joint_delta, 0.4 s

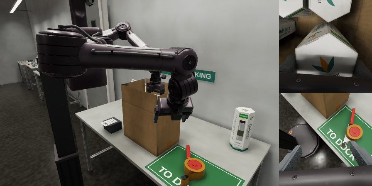R joints 84 124 -92 119 -71 34 -156, 265 -426 422, 23 54 -81, 90 -43 -3, 101. L joints 110 -8 -124 87 -53 21 19, 435 -79 345, 0 -1 -100, 21 -98 1, 93. Torso joints 946. Base. Camera -110 -877 725, 45 83 -32, 87 -49 -3

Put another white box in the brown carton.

R500500498500502499499500 L368492497423477414440490 T501 B500500500
